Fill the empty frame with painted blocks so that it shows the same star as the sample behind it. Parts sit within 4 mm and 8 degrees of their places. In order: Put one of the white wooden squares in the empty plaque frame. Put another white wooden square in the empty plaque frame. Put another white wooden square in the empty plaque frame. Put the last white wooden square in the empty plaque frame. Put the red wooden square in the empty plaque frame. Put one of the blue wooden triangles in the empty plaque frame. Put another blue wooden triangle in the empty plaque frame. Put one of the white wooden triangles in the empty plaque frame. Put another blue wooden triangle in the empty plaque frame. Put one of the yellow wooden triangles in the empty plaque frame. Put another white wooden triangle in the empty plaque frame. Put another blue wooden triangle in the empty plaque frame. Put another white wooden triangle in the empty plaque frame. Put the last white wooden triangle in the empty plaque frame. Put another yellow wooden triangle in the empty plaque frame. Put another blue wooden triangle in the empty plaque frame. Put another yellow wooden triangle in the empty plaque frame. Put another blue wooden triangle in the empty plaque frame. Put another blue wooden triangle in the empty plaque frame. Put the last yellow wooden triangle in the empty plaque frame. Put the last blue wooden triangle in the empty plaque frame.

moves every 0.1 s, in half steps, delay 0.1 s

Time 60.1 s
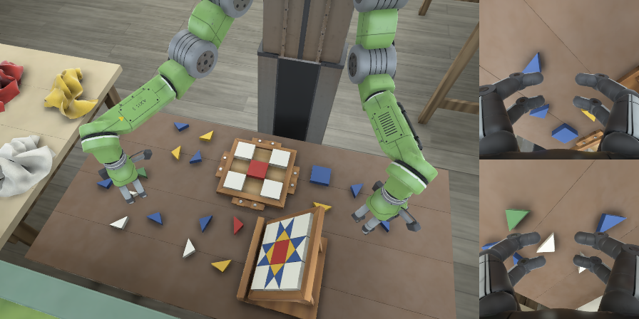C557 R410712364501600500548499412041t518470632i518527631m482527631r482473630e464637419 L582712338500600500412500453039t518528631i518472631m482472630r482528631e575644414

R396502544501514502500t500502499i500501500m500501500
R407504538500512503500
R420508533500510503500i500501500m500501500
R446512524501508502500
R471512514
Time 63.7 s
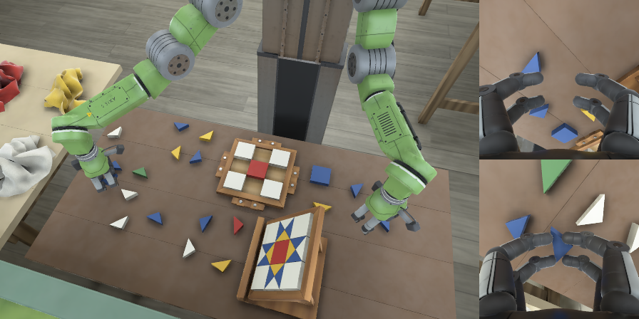C557 R391716372500600500543500410011t518485630i518512631m482511631r482488631e452635417 L582712338500600500412500453039t518528631i518472631m482472630r482528631e576644414

R608480468502476499500
R608488468500476497500
R608498468500478497500
R609506470499478498500
R612510473499478498500
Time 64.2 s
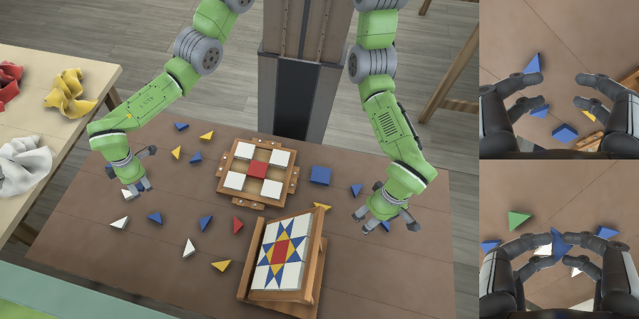C557 R419711363499600500561501421011t518485630i518512631m482511631r482488631e468637422 L582712338500600500412500453039t518528631i518472631m482472630r482528631e576644414

R611510476499478498500
R612510480499476498500
R612510488499476498500
R614508497500478497500e522498526
R614504507500478497500e518498529
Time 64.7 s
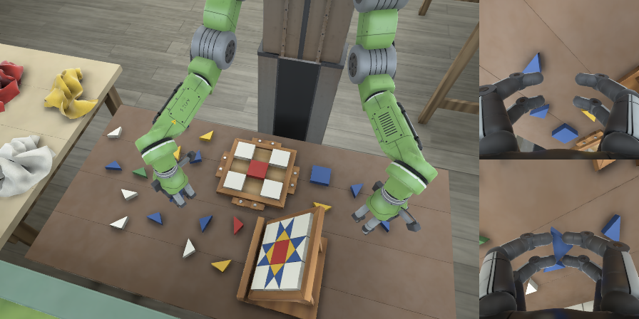C557 R449714357499600500576501435011t518485630i518512631m482511631r482488631e477639428 L582712338500600500412500453039t518528631i518472631m482472630r482528631e576644414

R612502518499478498500e515498538
R611500530499476498500
R607500541500476497500
R601500548500478497500
R590504546500480497500t500505497r500511493
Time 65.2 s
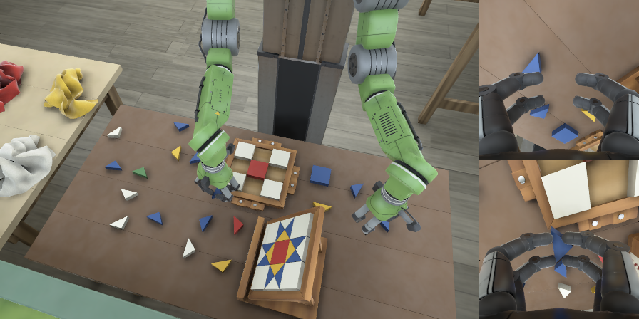C557 R478714362499600500588501452011t518485630i518512631m482511631r482488631e481638438 L582712338500600500412500453039t518528631i518472631m482472630r482528631e576644414

R575508542500484497500
R552514531500488497500
R531516519
R513512511500496497500
hold
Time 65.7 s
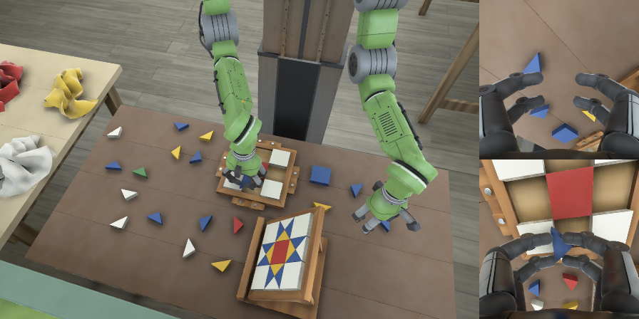C557 R495716371499600500593501464011t518485630i518512631m482511631r482488631e479639445 L582712338500600500412500453039t518528631i518472631m482472630r482528631e576644414

hold
R501498502
hold
R502504499
R502508499500498500500
R502510499
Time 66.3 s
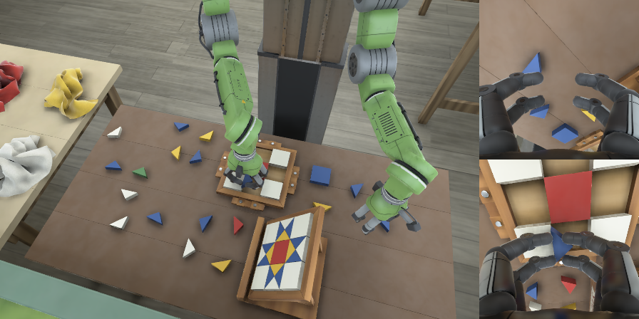C557 R495717371500600500593500465011t518485630i518512631m482511631r482488631e479639445 L582712338500600500412500453039t518528631i518472631m482472630r482528631e576644414

R500510500
R498510504
R497508507
R498508504498502501500
R500508503
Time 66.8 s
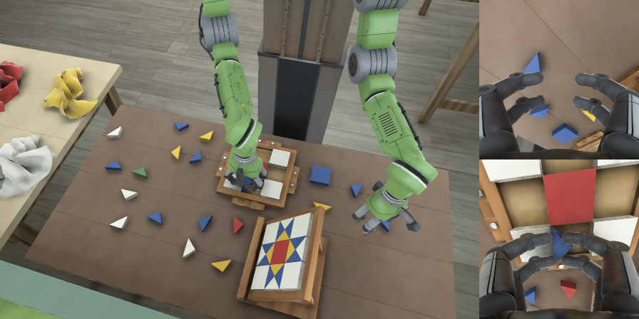C557 R495720372500600500594500465011t518485630i518512631m482511631r482488631e479640445 L582712338500600500412500453039t518528631i518472631m482472630r482528631e576644414

R498506501500500500500
R498502501500498500500t500504498
hold
R498498501500498500500
hold
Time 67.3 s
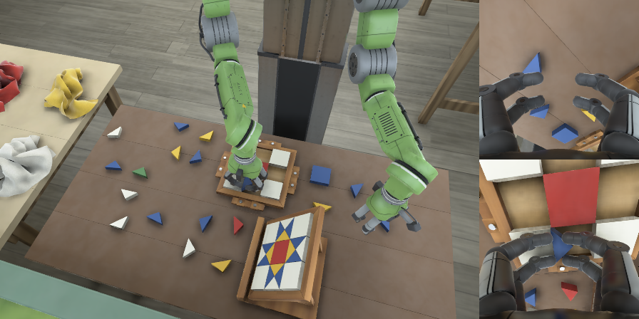C557 R495721372500600500594500465011t518485630i518512631m482511631r482488631e479640445 L582712338500600500412500453039t518528631i518472631m482472630r482528631e576644414

hold
R498502501i500492495m500492495r500509494
Rt500501499i500497498m500497498r500504498
Rt500499500i500501500m500501500r500499500
hold
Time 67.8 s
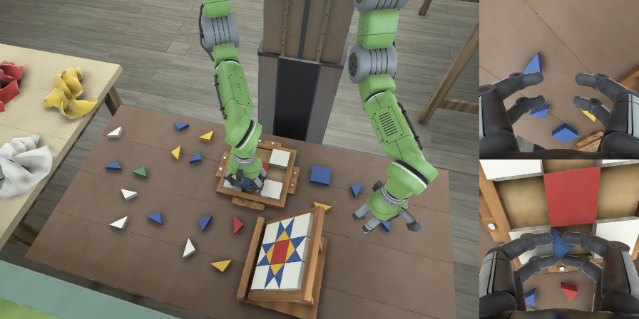C557 R495721371500600500594500466011t518485630i518512631m482512631r482488631e479640444 L582712338500600500412500453039t518528631i518472631m482472630r482528631e576644414

Rt500497500i500502500m500502500r500497500
R498498501t500497500i500503500m500503500r500497500
R495486496t500495500i500507500m500507500r500493500
R487474485499502498500t500491500i500512500m500512500r500489500
R467470465500506500500t500489502i500513500m500513500r500488500
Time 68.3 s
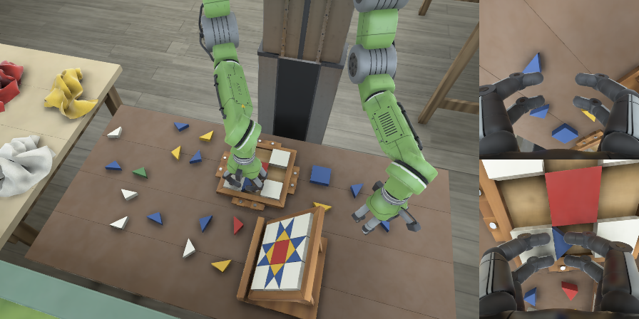C557 R494721371500600500594500466018t518481630i518515631m482515631r482484631e479640444 L582712338500600500412500453039t518528631i518472631m482472630r482528631e576644414

R446472446500508500500t500493501
R433480432500510500500
R430488427500510500500
R429490426500508503500t500501499
R431488429500508503500
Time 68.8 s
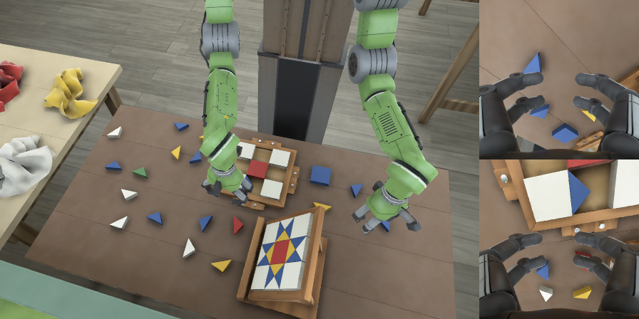C557 R481715357501600500591499459040t518472631i518528631m482528631r482473631e481640433 L582712338500600500412500453039t518528631i518472631m482472630r482528631e576644414

R438490439498508501500
R449494450498508501500
R468504469
R485512486
R496512498500502500500
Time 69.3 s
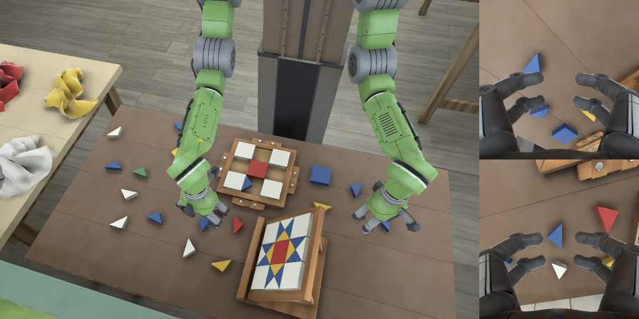C557 R466714341500600500589500454039t518472631i518528631m482528631r482472631e478638417 L582712337500600500412500453039t518528631i518472631m482472630r482528631e576644414

hold
hold
hold
R500514500t500503500i500497500m500497500r500503500
R500530500t500505500i500495500m500495500r500505500
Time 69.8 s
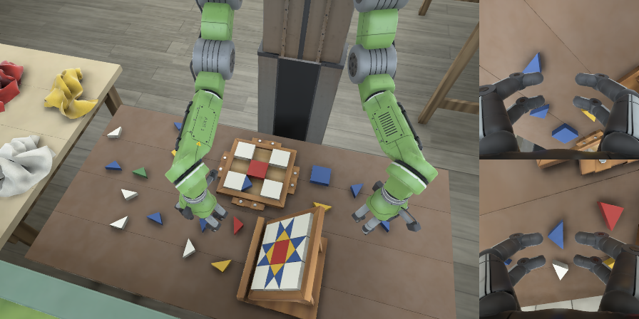C557 R465715341501600500588500453039t518472631i518528631m482528631r482472631e477639416 L582712338500600500412500453039t518528631i518472631m482472630r482528631e576644414

R501540502i500495500m500495500r500505500
R500540503t500503500i500495500m500495500r500505500
R500526503498498501500t500502500i500495500m500495500r500505500
R500512503i500495500m500495500r500505500
Rt500502500i500495500m500495500r500505500
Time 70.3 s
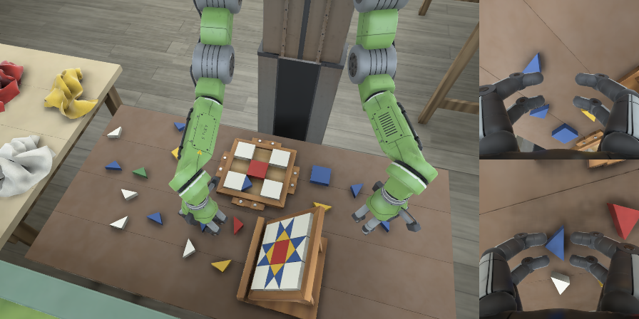C557 R465724341500600500588500453028t518478631i518521631m482521631r482479631e477641414 L582712337500600500412500453039t518528631i518472631m482472630r482528631e575644414

Rt500503500i500495500m500495500r500505500
Rt500504500i500495500m500495500r500505500
Rt500504500i500495500m500495500r500505500
Rt500504500i500495500m500495500r500505500
Rt500504500i500495500m500495500r500505500
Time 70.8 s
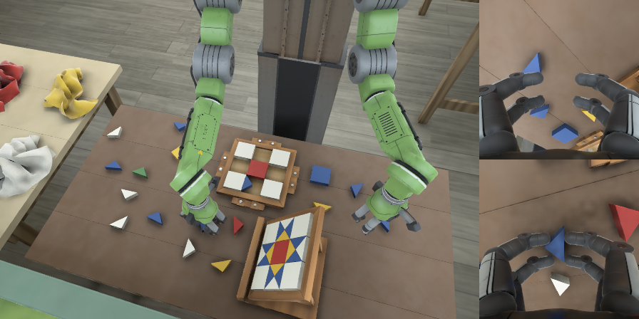C557 R465725341500600500589500454016t518482631i518514631m482514631r482486631e477641414 L582712338500600500412500453039t518528631i518472631m482472630r482528631e575644414

Rt500504500i500495500m500495500r500505500
Rt500499500i500499500m500499500r500501500
Rt500502498i500496497m500496497r500504497
Rt500504496i500492494m500492494r500508494
Rt500504497i500493495m500493495r500508495
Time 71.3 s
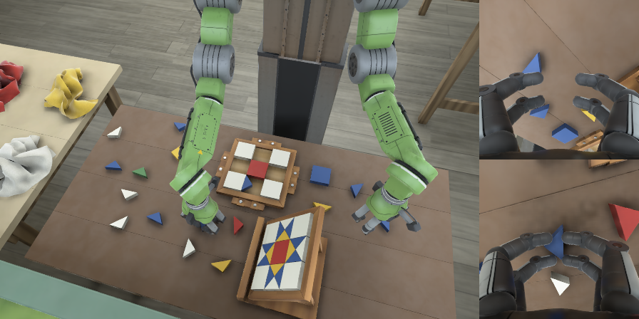C557 R465725341500600500589500454011t518484631i518511631m482511632r482489632e477641414 L582712338500600500412500453039t518528631i518472631m482472630r482528631e575644414

Rt500504498i500493496m500493496
R501496502
R501482502
R506464505500498500500e501486509
R523452518500496500500
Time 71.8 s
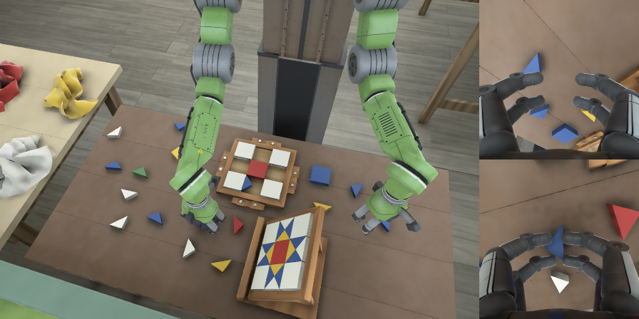C557 R466722341500600500589500454011t518484630i518511631m482511631r482488631e477641415 L582712338500600500412500453039t518528631i518472631m482472630r482528631e575644414

R545450534500492500500m500492495
R565462549500490500500t500505497i500492496m500491495r500509495
R580476556502488499500t500506497i500491495m500490495r500510494
R585490559502488499500
R586498561502488499500
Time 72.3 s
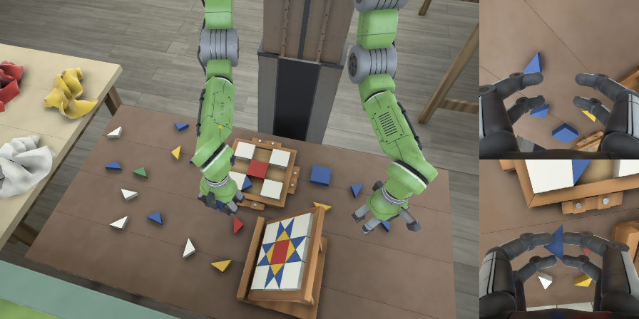C557 R481712351500600499592500461010t519484631i518511631m482511631r482489631e481638426 L582712338500600500412500453039t518528631i518472631m482472630r482528631e575644414

R585502562502488499500
R582502559500488500500
R573506553499490498500
R561512543500492497500
R538518529
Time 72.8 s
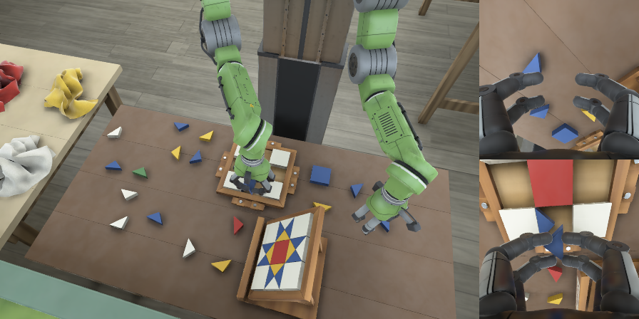C557 R502713366499600499596501471010t519485631i518511631m482511631r482488631e481639439 L582712338500600500412500453039t518528631i518472631m482472630r482528631e576644414

R518522514502496499500
R506514505
hold
hold
hold
R500502503499502498500
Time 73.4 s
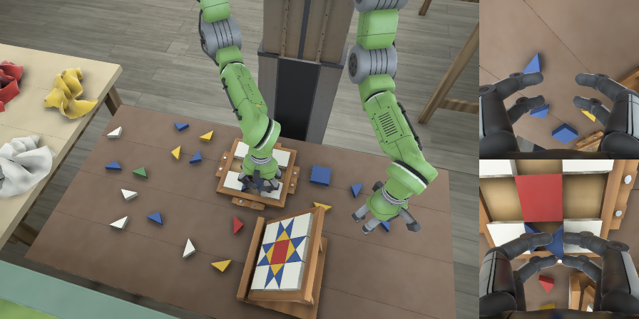C557 R506717368500600500596500473010t519485631i518511631m482511631r482488631e480640439 L582712337500600500412500453039t518528631i518472631m482472630r482528631e576644414

R498506501
R497510500
R499510498
R500508500
R502508503
